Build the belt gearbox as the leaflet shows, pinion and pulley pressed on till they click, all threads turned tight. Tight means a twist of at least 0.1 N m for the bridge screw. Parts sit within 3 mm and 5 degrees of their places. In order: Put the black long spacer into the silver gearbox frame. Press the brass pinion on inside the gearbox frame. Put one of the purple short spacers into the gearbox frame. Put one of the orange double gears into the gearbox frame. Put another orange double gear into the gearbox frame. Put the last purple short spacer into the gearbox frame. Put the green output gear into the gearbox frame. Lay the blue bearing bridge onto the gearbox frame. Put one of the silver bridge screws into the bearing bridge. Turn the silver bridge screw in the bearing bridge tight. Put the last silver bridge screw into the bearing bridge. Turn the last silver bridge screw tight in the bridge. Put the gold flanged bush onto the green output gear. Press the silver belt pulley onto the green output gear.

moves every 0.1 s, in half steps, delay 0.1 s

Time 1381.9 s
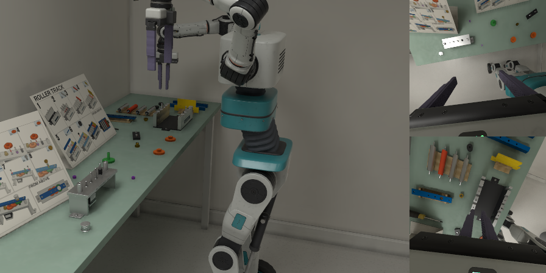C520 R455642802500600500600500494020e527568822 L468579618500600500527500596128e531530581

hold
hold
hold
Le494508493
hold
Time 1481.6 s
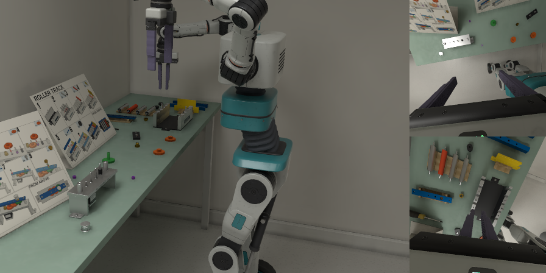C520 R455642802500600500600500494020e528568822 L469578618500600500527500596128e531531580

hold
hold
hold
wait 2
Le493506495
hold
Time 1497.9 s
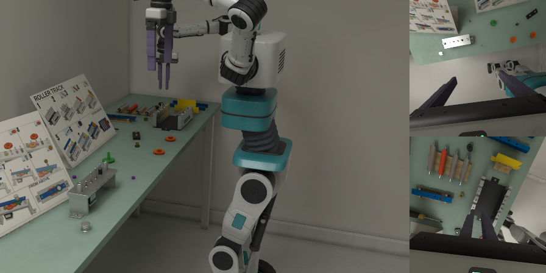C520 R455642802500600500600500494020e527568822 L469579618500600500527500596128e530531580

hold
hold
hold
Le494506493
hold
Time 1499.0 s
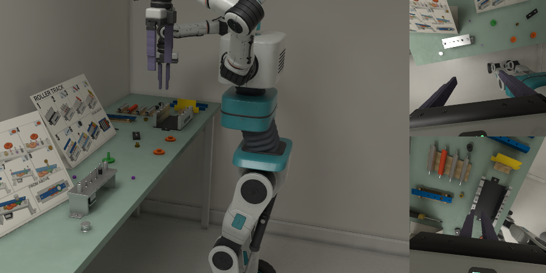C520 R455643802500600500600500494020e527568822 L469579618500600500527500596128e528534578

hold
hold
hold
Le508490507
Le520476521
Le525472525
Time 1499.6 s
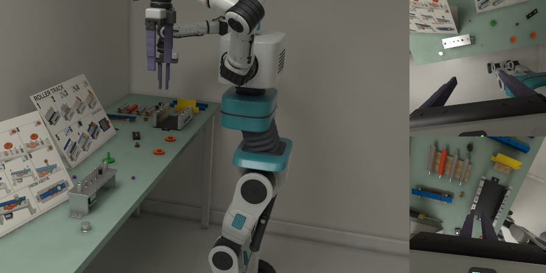C520 R455642802500600500600500494020e528568822 L468579617500600500527500596128e529533578

hold
hold
hold
hold
hold
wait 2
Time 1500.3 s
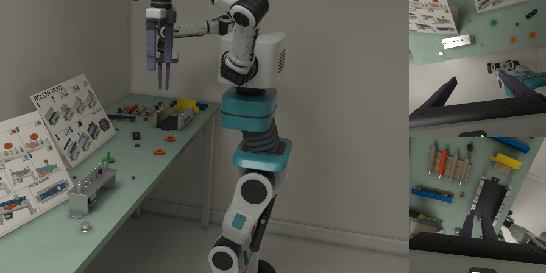C520 R455642802500600500600500494020e527568822 L469579618500600500527500596128e532530581

Le494506493
hold
hold
hold
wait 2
Le494508493
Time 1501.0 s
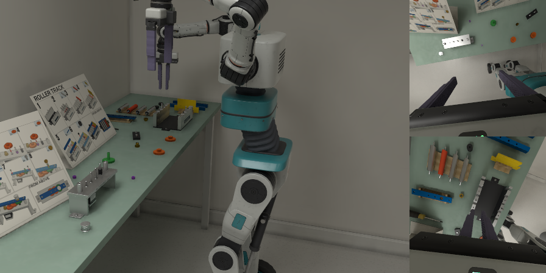C520 R455642802500600500600500494020e527568822 L469579618500600500527500596128e531530580

hold
hold
hold
hold
Le495506496
hold
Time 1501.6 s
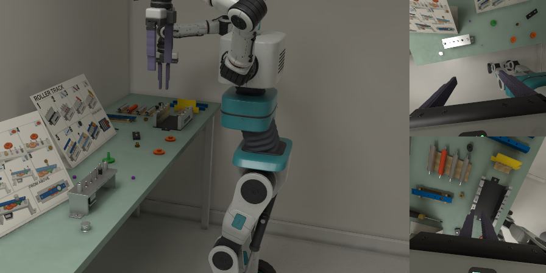C520 R455642802500600500600500494020e527568822 L469579618500600500527500596128e530531580

hold
hold
Le495504496
hold
Le494508493
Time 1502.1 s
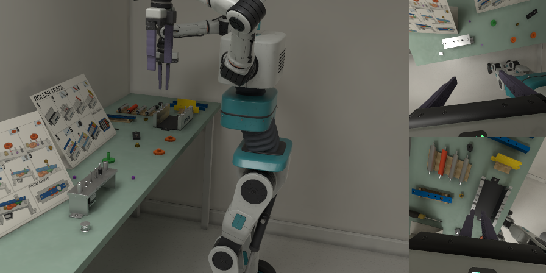C520 R455642802500600500600500494020e528568822 L468578618500600500527500596128e529532579

hold
hold
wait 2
Le495506496
hold
hold
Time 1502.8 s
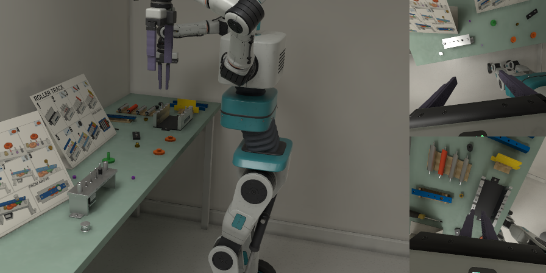C520 R455642802500600500600500494020e527568822 L469579618500600500527500596128e528534578

hold
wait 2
Le514482514
Le527468525
Le524474522
hold
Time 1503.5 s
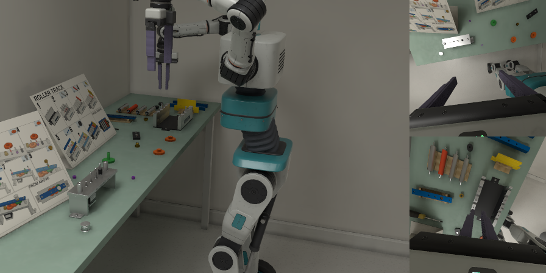C520 R455642802500600500600500494020e527568822 L468579617500600500527500596128e531531580

hold
hold
hold
Le496506494
hold
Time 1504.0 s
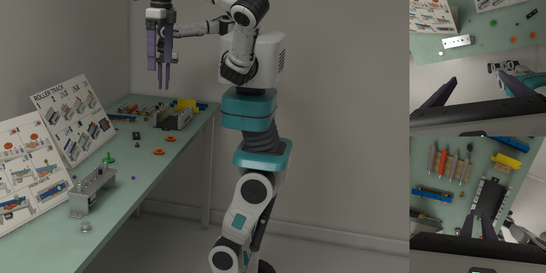C520 R455642802500600500600500494020e527568822 L469579618500600500527500596128e532529581

hold
hold
hold
Le493506495
hold
Le494508493
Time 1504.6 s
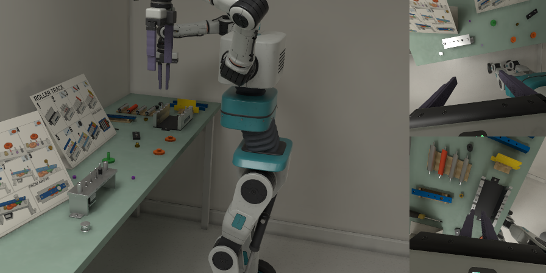C520 R455642802500600500600500494020e527568822 L469579618500600500527500596128e531531580

hold
hold
hold
hold
Le493506495
hold
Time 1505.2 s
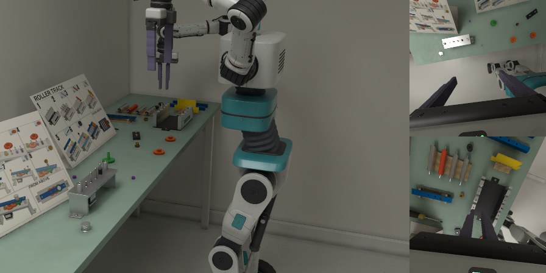C520 R455642802500600500600500494020e528568822 L469579618500600500527500596128e530532579

hold
hold
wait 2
Le494508493
hold
hold
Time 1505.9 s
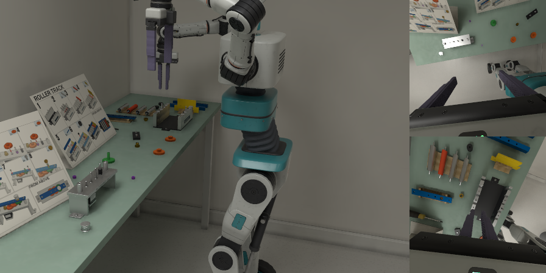C520 R455642802500600500600500494020e528568822 L469578618500600500527500596128e529533578

hold
hold
hold
Le495506496
hold
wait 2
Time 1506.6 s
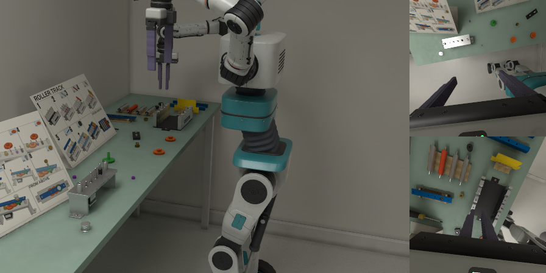C520 R455642802500600500600500494020e528568822 L468579618500600500527500596128e528534577

hold
Le513484511
Le525470525
Le523474524
hold
hold
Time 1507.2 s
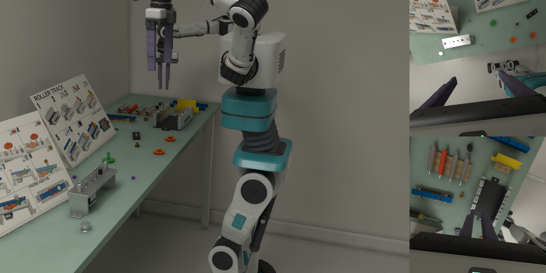C520 R455643802500600500600500494020e527568822 L469579618500600500527500596128e532530581

hold
hold
hold
Le494506493
hold
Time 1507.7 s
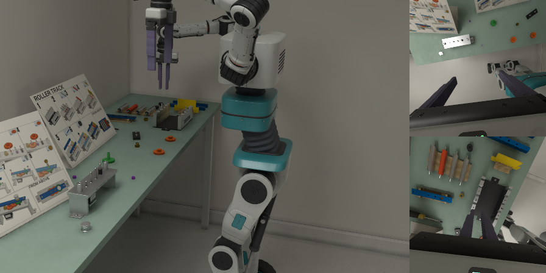C520 R455642802500600500600500494020e528568822 L468578618500600500527500596128e532530581

hold
hold
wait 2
Le494508493
hold
hold
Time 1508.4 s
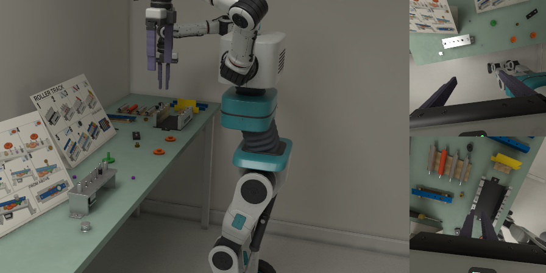C520 R455642802500600500600500494020e527568822 L469579618500600500527500596128e531531580

hold
hold
Le495504496
hold
Le494508493
hold
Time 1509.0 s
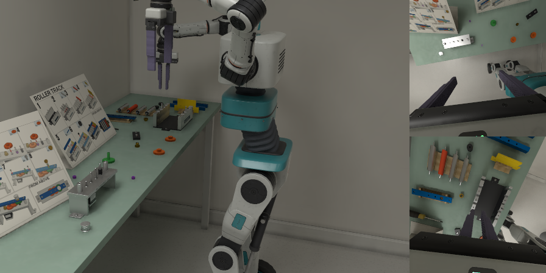C520 R455642802500600500600500494020e528568822 L468579617500600500527500596128e530532579

hold
hold
hold
Le495506496
hold
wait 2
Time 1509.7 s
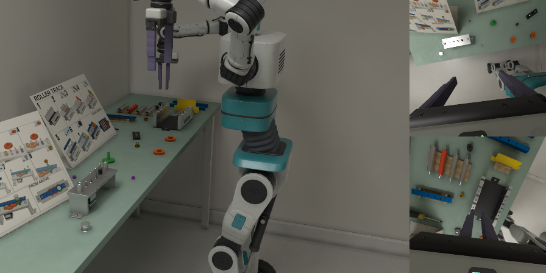C520 R455642802500600500600500494020e528568822 L469579617500600500527500596128e529533578

hold
hold
Le494506493
hold
hold
hold
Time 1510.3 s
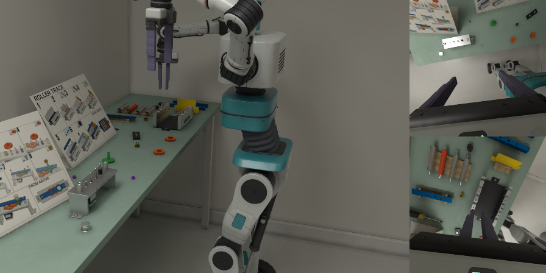C520 R455642802500600500600500494020e527568822 L468579618500600500527500596128e528534577

hold
hold
Le512486513
Le525470525
Le525472525
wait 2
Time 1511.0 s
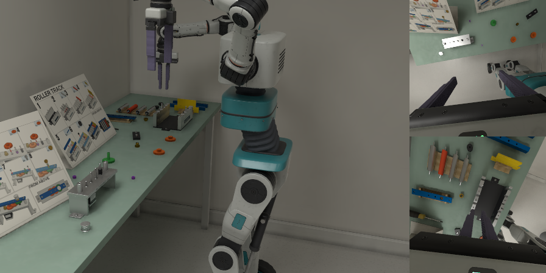C520 R455642802500600500600500494020e527568822 L469579618500600500527500596128e532530581

hold
hold
hold
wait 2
Le492508493
hold
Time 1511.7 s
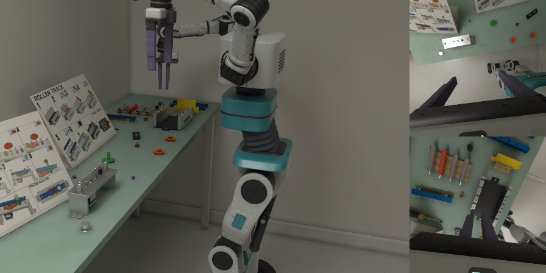C520 R455642802500600500600500494020e528568822 L468579618500600500527500596128e532529581

hold
hold
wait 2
Le494506493
hold
hold
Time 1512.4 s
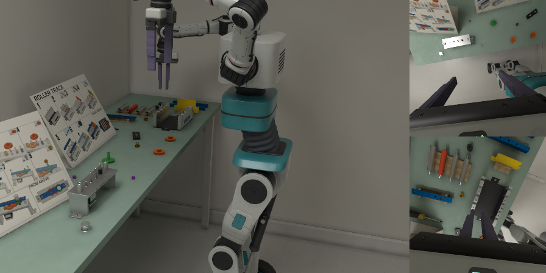C520 R455642802500600500600500494020e527568822 L469578618500600500527500596128e531531580

hold
hold
hold
Le494508493
hold
hold
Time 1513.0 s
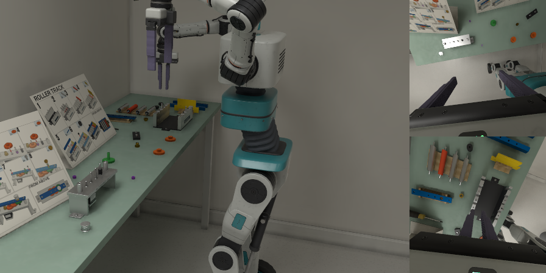C520 R455642802500600500600500494020e527568822 L468579618500600500527500596128e530532579

hold
hold
Le495506496
hold
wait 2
Le495504496
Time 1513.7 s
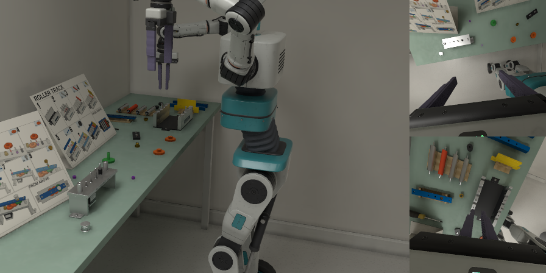C520 R455642802500600500600500494020e528568822 L468579618500600500527500596128e529533578

hold
hold
Le495506496
hold
hold
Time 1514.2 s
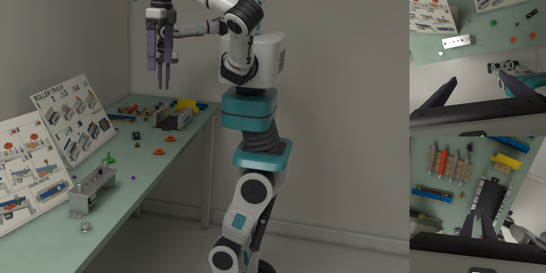C520 R455643802500600500600500494020e527568822 L469579618500600500527500596128e528534577

hold
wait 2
Le513486511
Le525472525
Le525472525
hold
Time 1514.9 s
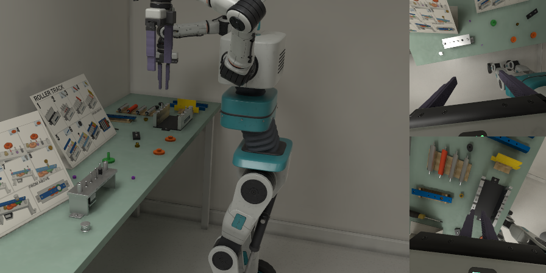C520 R455642802500600500600500494020e527568822 L468579617500600500527500596128e530531580

hold
hold
hold
hold
Le494506493
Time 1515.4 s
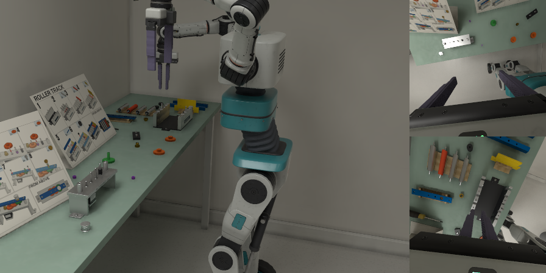C520 R455642802500600500600500494020e527568822 L469579618500600500527500596128e532529581

hold
hold
hold
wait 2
Le494508493
hold
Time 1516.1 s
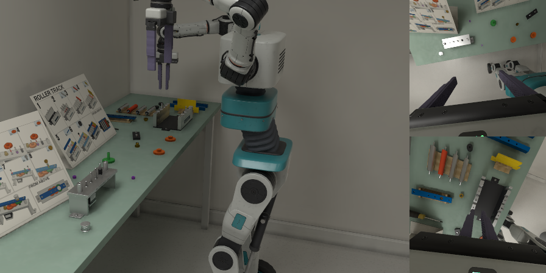C520 R455642802500600500600500494020e527568822 L468579618500600500527500596128e531530580

hold
hold
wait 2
Le492508493
hold
hold
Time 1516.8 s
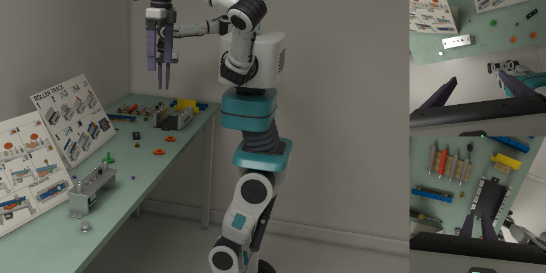C520 R455642802500600500600500494020e527568822 L468578618500600500527500596128e530532579

hold
hold
hold
Le493508495
hold
hold
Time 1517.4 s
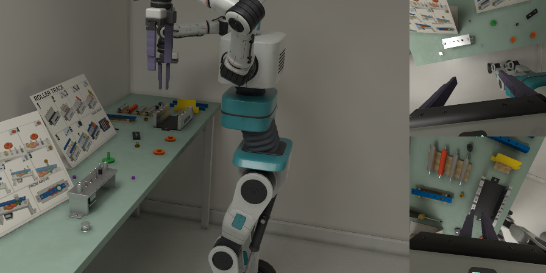C520 R455643802500600500600500494020e527568822 L469579618500600500527500596128e529533578

hold
hold
hold
Le494506493
hold
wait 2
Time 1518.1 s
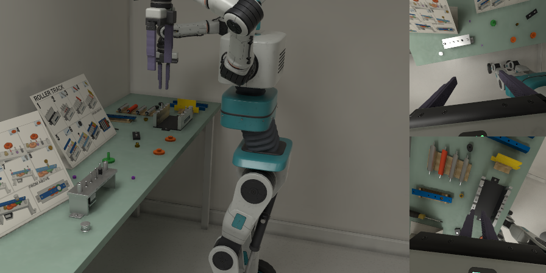C520 R455642802500600500600500494020e527568822 L468578618500600500527500596128e528534577

hold
hold
Le509488510
Le522474521
Le525472525
hold
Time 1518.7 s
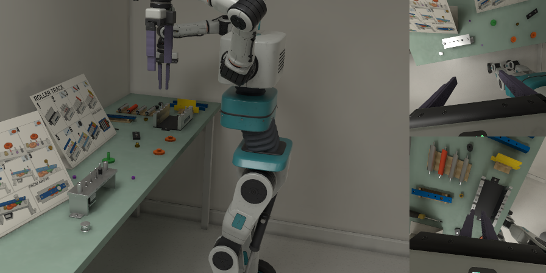C520 R455642802500600500600500494020e527568822 L468579618500600500527500596128e530531579

hold
hold
hold
hold
Le496506494
hold
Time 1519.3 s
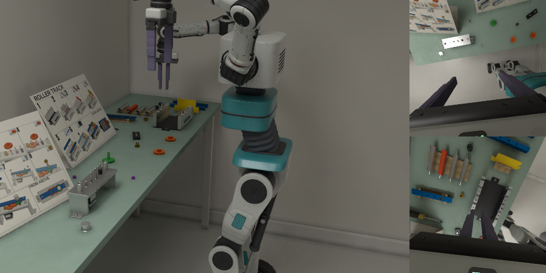C520 R455642802500600500600500494020e527568822 L469579618500600500527500596128e532530581

hold
hold
hold
hold
Le492508493
hold
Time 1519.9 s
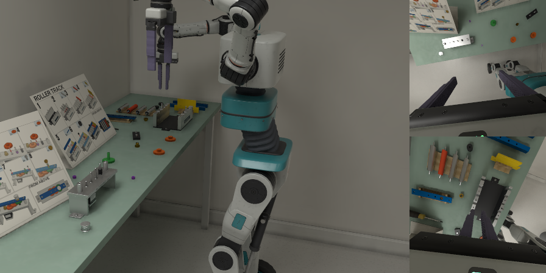C520 R455642802500600500600500494020e527568822 L469579618500600500527500596128e531530580

hold
hold
hold
Le495506496
hold
hold
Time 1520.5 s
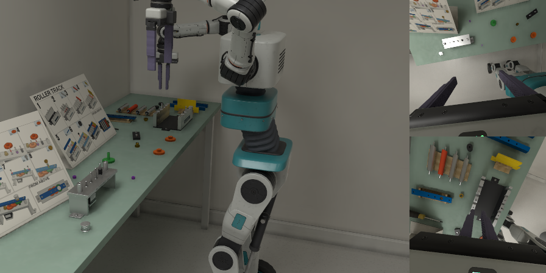C520 R455643802500600500600500494020e527568822 L468579618500600500527500596128e530532579

hold
Le495506496
hold
hold
Le493506495
hold
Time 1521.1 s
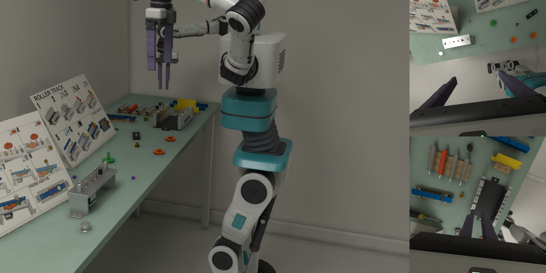C520 R455642802500600500600500494020e528568822 L468579617500600500527500596128e529533578

hold
hold
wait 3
Le495506496
hold
hold
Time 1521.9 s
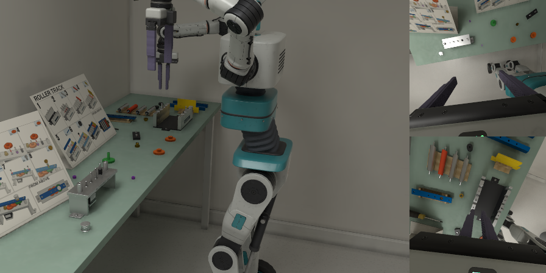C520 R455643802500600500600500494020e527568822 L469579618500600500527500596128e528534577

hold
Le505494504
Le516480515
Le525470525
Le522476521
